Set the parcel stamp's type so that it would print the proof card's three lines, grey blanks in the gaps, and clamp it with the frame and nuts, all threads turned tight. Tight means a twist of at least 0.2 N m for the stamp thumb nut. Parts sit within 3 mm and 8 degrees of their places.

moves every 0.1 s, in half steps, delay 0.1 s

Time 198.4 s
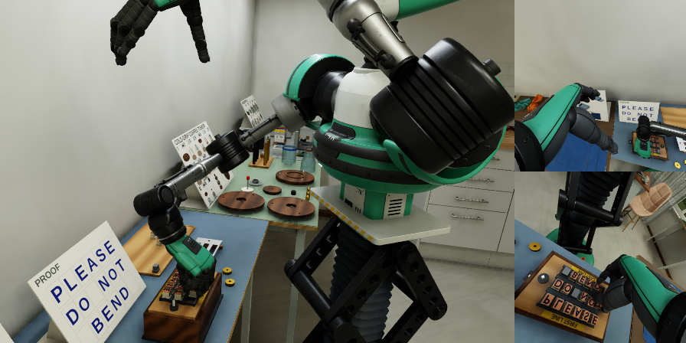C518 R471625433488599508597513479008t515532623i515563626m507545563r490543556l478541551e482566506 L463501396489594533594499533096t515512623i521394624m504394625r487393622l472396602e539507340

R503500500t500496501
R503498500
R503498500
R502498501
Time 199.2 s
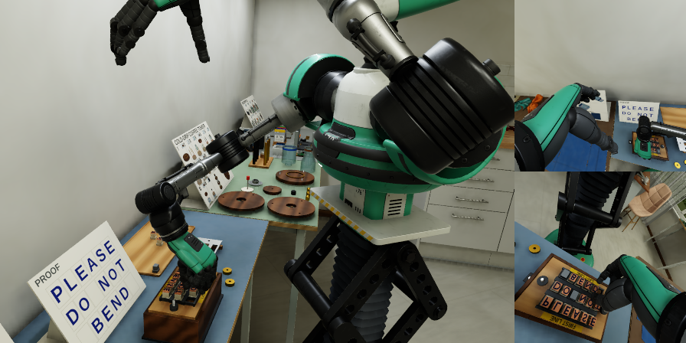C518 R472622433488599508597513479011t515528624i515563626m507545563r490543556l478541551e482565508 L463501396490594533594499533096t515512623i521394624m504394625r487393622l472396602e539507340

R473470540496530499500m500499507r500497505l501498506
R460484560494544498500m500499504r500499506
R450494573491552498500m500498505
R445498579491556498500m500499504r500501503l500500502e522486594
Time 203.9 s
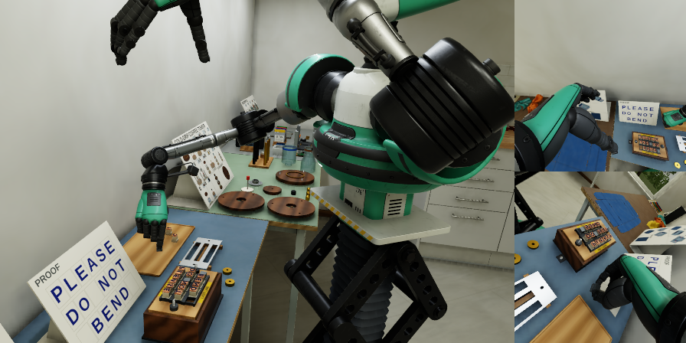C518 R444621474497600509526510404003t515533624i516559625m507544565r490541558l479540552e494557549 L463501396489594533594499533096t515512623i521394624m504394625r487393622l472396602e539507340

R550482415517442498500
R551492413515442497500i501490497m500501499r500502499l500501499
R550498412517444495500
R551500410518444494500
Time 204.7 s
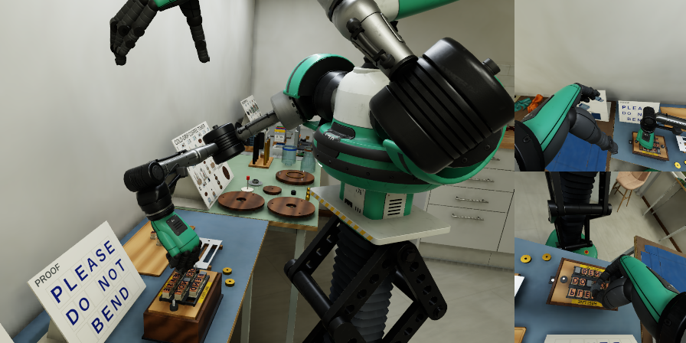C518 R464615439487595527589524461004t515534624i516559625m507546563r490543556l478542551e479561508 L463501396489594533594499533096t515512623i521394624m504394625r487393622l472396602e539507340

R530508452512470494500e501486422
R518512471507482495500e499484453
R508512486501492498500e499490479
R504510495e501496493
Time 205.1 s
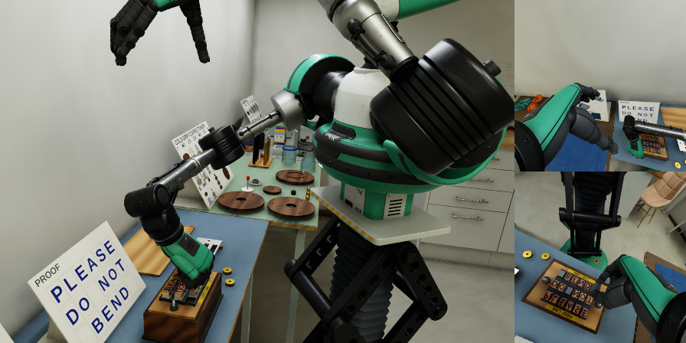C518 R470617428484593533596522485004t515534624i516559625m507546563r490543556l478542551e479558490 L463501396490594533594499533096t515512623i521394624m504394625r487393622l472396602e539507340

hold
R500502500500500500500
hold
hold
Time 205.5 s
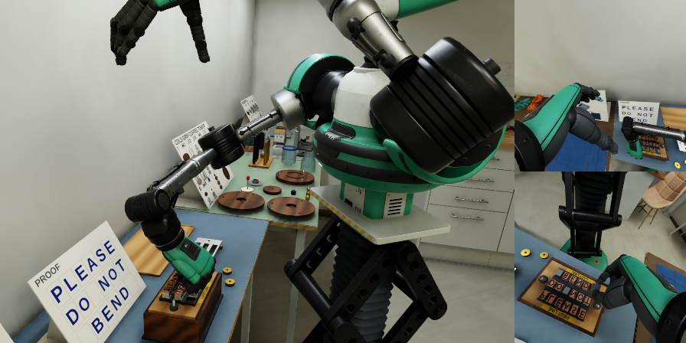C518 R471618428483593532597522486004t515534624i516559625m507546563r490543556l478542551e479557489 L463501396489594533594499533096t515512623i521394624m504394625r487393622l472396602e539507339

hold
hold
R499508502500502500500
R498516503499502502500
R499520502
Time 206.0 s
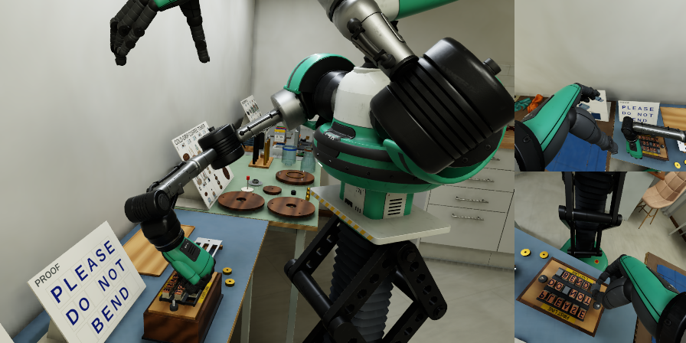C518 R471619428483593533597522486004t515534624i516559625m507546563r490543556l478542551e479558489 L463501396489594533594499533096t515512623i521394624m504394625r487393622l472396602e539507339

R499518502
R502514501
R503510500
R504506495
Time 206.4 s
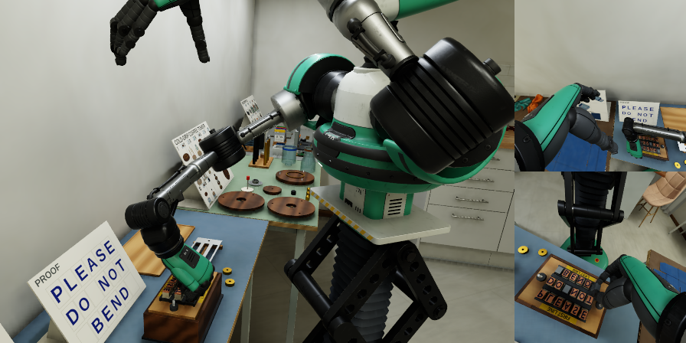C518 R470623428483593532596523485004t515534624i516559625m507546563r490543556l478542551e480559489 L463501396489594533594499533096t515512623i521394624m504394625r487393622l472396602e539507339

R503502492498500499500
R501500498487500494500
R498500506475500493500
R496502512472500493500
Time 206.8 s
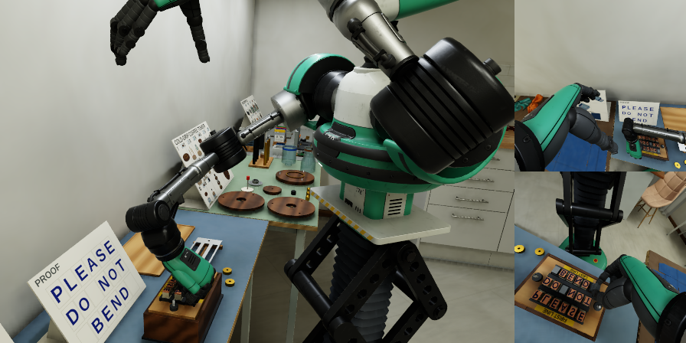C518 R471624427485595529597520485004t515534624i516559625m507545563r490543556l478542551e480560490 L463501396489594533594499533096t515512623i521394624m504394625r487393622l472396602e539507340

R496504512477500494500
R498504509482500496500
R499504504488498498500
R499502502494498501500
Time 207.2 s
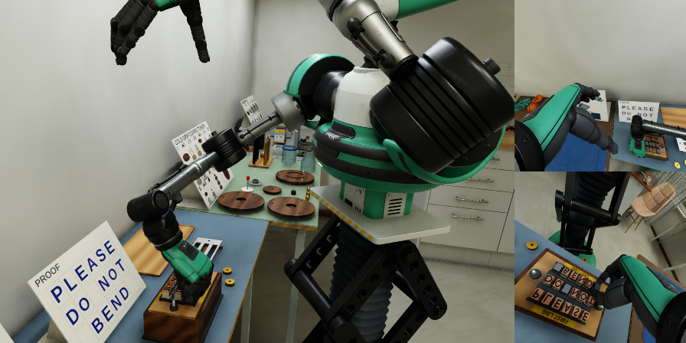C518 R471625429489599511597513482004t515534624i516559625m507545563r490543556l478542551e480563500 L463501396489594533594499533096t515512623i521394624m504394625r487393622l472396602e539507339

R500500500499500502500
hold
hold
Rt501505499i501495499
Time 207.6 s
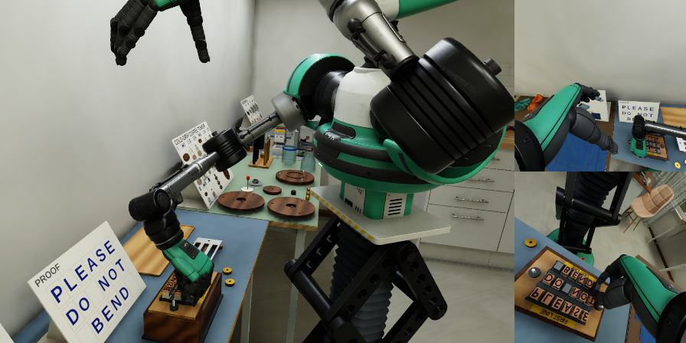C518 R471625429488599509597513482004t515534624i516559625m507545563r490543556l478542551e480563501 L463501396489594533594499533096t515512623i521394624m504394625r487393622l472396602e539507339

R500500500t501500500i500499500
Rt500499500i500501500
Rt500498500i500501500
Rt500498500i500502500
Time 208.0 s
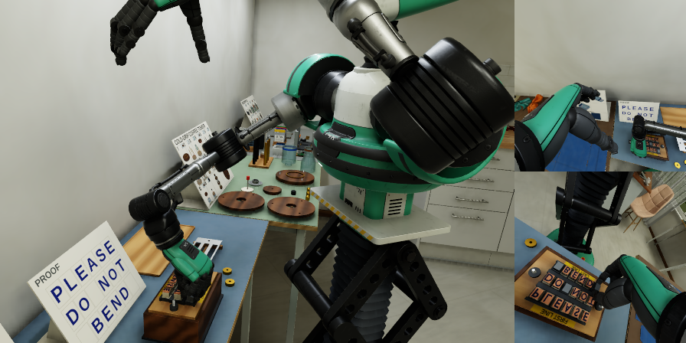C518 R471625429488599509597513482005t515533624i516560626m507545563r490543556l478542551e480563501 L463501396489594533594499533096t515512623i521394624m504394625r487393622l472396602e539507339

Rt500497500i500502500
hold
hold
Rt500497500
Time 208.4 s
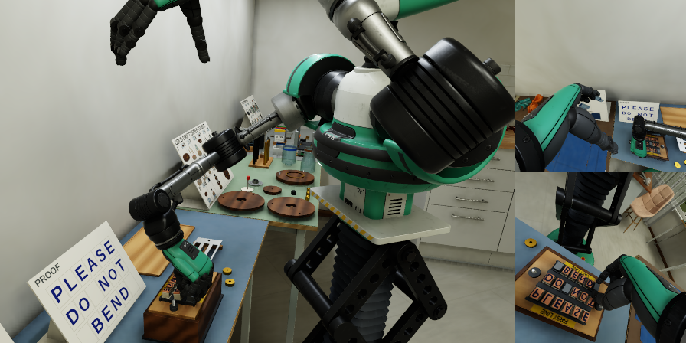C518 R471625429488599509597513482008t515531624i516563626m507545563r490543556l478542551e480563501 L463501396489594533594499533096t515512623i521394624m504394625r487393622l472396602e539507339

hold
hold
R500500500
R503500500t499497501
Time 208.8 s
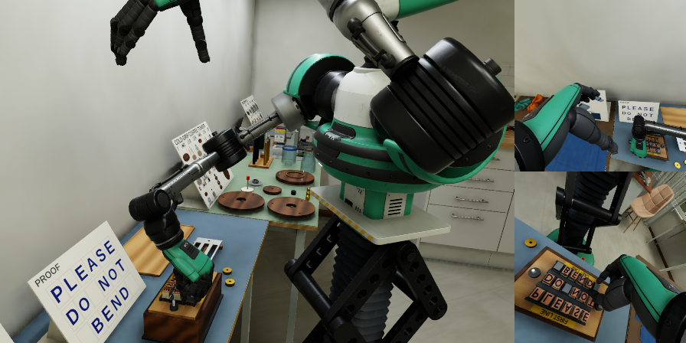C518 R471625429488599509597513482008t515531623i516563626m507545563r490543556l478542551e480563501 L463501396489594533594499533096t515512623i521394624m504394625r487393622l472396602e539507339

hold
R503498500t499497501
hold
R500490500
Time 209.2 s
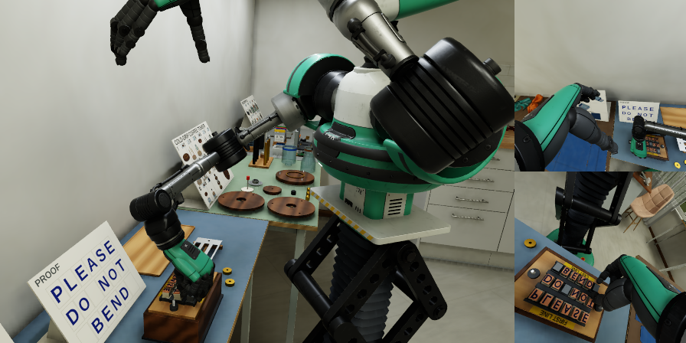C518 R471625429488599509597513482010t515529624i516563626m507545563r490543556l478542551e480563501 L463501396489594533594499533096t515512623i521394624m504394625r487393622l472396602e539507339

R500478500t500499500
R499470507497510500500t500501500
R498466522497526500500t500502500i499501500m500498503r500498504l500499503
R497472539494544501500m500499504
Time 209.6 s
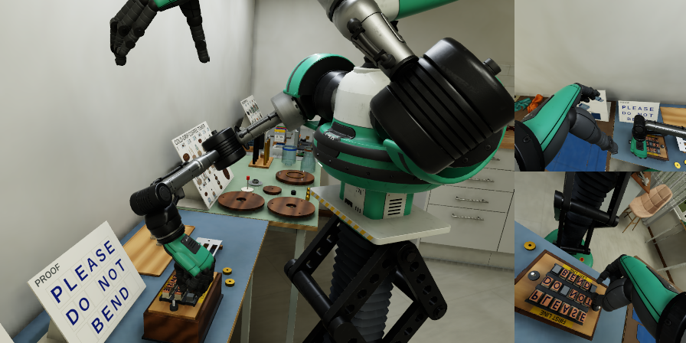C518 R471621429488599509597513479012t515528624i516563626m507545563r490543556l478542551e480562503 L463501396490594533594499533096t515512623i521394624m504394625r487393622l472396602e539507339

R496484556492560501500m500499507r500498507l501498506e515502609
R495492567490570503500m500500505l500499504
R495496570490574503500m500500502r500500504l500500503
R495500570490574503500m499500502r500500502l500500502
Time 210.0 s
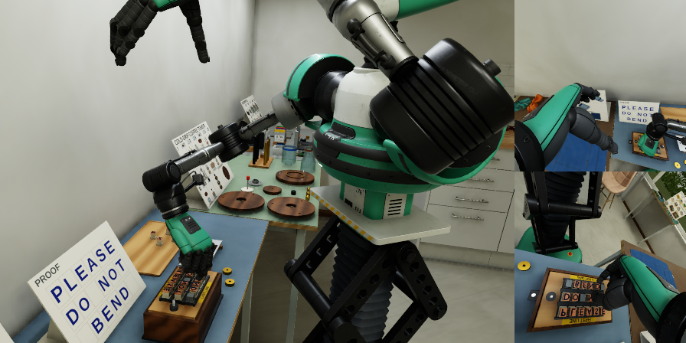C518 R470617440490599508580513441010t515530624i515564626m507544569r490540562l478540556e483562524 L463501396490594533594499533096t515512623i521394624m504394625r487393622l472396602e539507339

R494500569492574501500r500500502
R494500569492574501500m500500502r500500502
R494500569492576501500m500500502l501500501
R496502569492576501500m500500502
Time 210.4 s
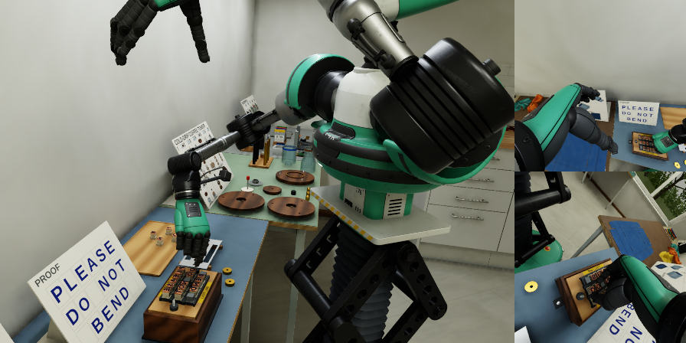C518 R469617457492599507529509405009t515530624i515564626m506544571r490541565l478540558e498555554 L463501396490594533594499533096t515512623i521394624m504394625r487393622l472396602e539507339

R496502569492574501500m500500502
R495506567493574499500m500500502l500499501
R495510567493574499500
R496516566493576499500
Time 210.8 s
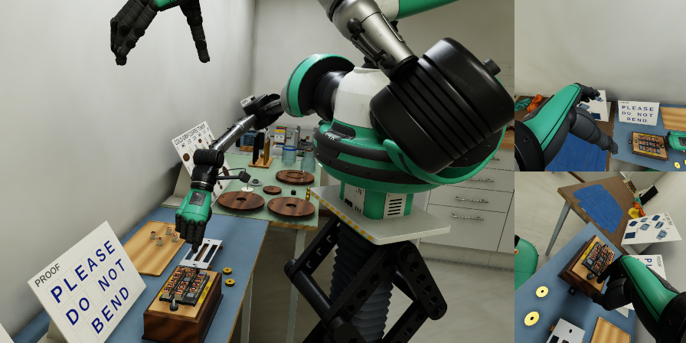C518 R468618472495600505473503404009t515530624i515564626m506543574r490541566l479539559e508541568 L463501396490594533594499533096t515512623i521394624m504394625r487393622l472396602e539507340

R497522564494576498500
R496526563494576498500
R494530562496576499500
R494534559496576499500
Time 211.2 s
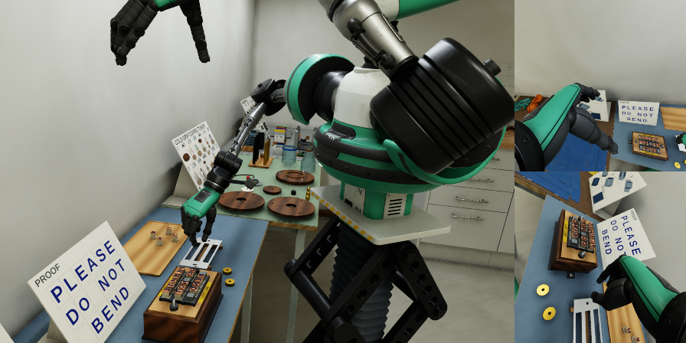C518 R468622484497600503431500428009t515530624i515564626m506543574r490541566l478539560e511534571 L463501396490594533594499533096t515512623i521394624m504394625r487393622l472396602e539507339

R492536558496578499500
R494536556498576499500
R495536555500572497500
R495532547500562497500e504530495
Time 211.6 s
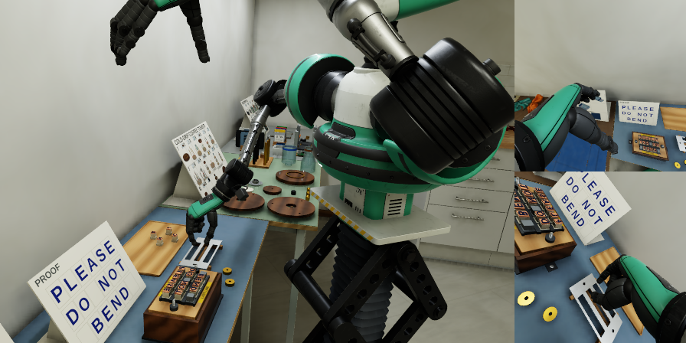C518 R467629496499600501403499476009t515530624i515564626m506543574r490541566l478539560e513536571 L463501396489594533594499533096t515512623i521394624m504394625r487393622l472396602e539507340

R496526540498550499500
R495518529500536500500
R499514520501522498500
R500508513501510498500
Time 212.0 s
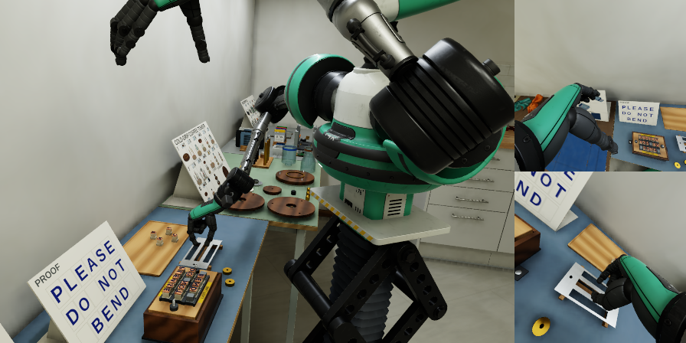C518 R466635505500600500401500513009t515530624i515564626m506543574r490541566l478539560e514541570 L463501396490594533594499533096t515512623i521394624m504394625r487393622l472396602e539507340

hold
R499500502
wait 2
Rt500498500i500502500m500500501
Rt500490502i500513502m499501512
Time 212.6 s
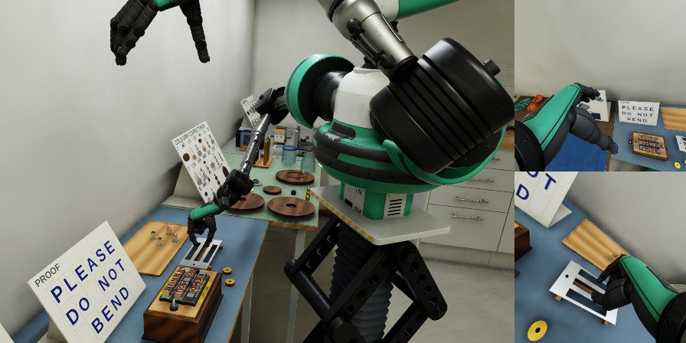C518 R466636507501600501402501518009t515530624i515564626m506543574r490541566l478539560e514542570 L463501396489594533594499533096t515512623i521394624m504394625r487393622l472396602e539507340

Rt500476502i503527502m498513534
Rt500466499i506533499m498541546
Rt500469496i505527496m500554537
Ri506516496m502548516
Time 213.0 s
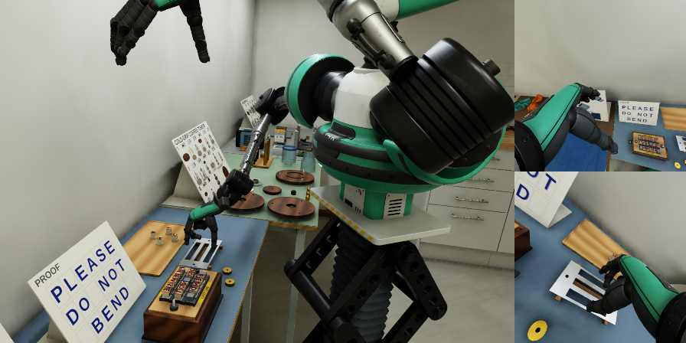C518 R466636507501600501402500518065t515502626i519595627m504568618r490541566l478539560e514542570 L463501396489594533594499533096t515512623i521394624m504394625r487393622l472396602e539507340

Rt500491498i504507498m502527502
hold
hold
R502508504t500503501i500497501m500498500
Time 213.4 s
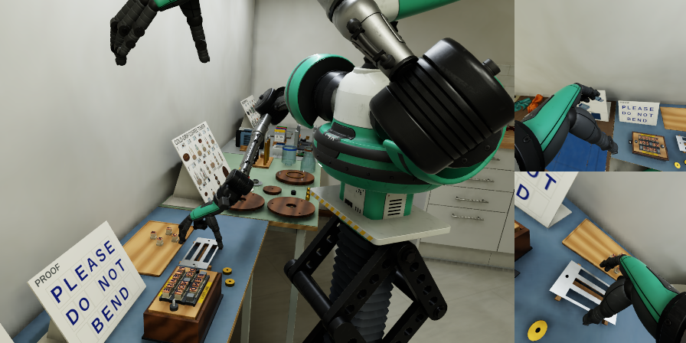C518 R466636506501600501402500517096t515488623i524606624m506605625r490541566l478539560e514542570 L463501396489594533594499533096t515512623i521394624m504394625r487393622l472396602e539507340

R502518507499502502500m500497500
R502532507i500497501
R502538507
R502532504
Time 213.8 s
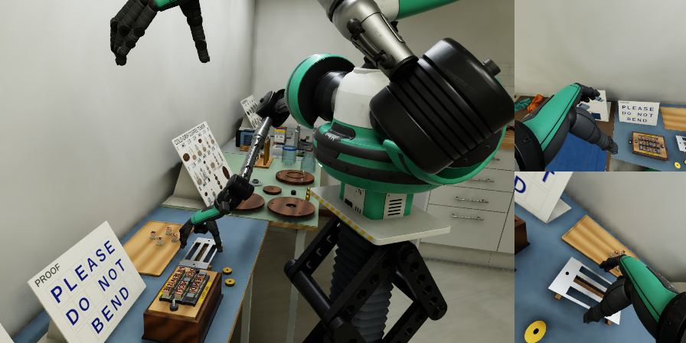C518 R466641508500600500402500518096t514491624i524603625m506603625r490541566l478539560e515544570 L463501396489594533594499533096t515512623i521394624m504394625r487393622l472396602e539507340

R502520501t501505501i500497500m500497500
R500508500t500510501i500491500m500491500
Rt500507501i500494500m500499500
Rt500506501i500498501m500497501r500500499l501501499
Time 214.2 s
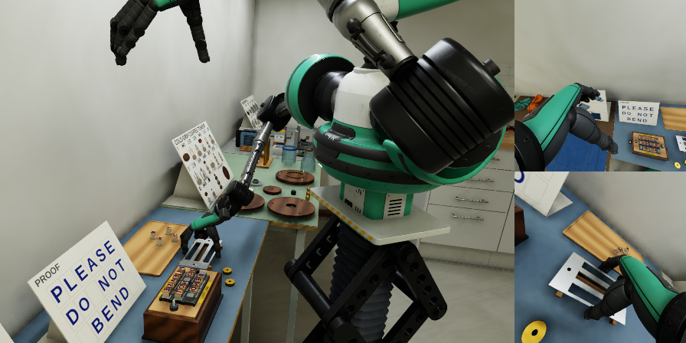C518 R467645508500600500402500518084t515498625i524596626m506597625r490541566l478539560e516548569 L463501396489594533594499533096t515512623i521394624m504394625r487393622l472396602e539507340

Rt500500499i500499500m500497500r500499500l501500500
Rt500502500i500496500
Rt500496499i500498499m500496499r500500501
Rt500501500i500502500m500499500
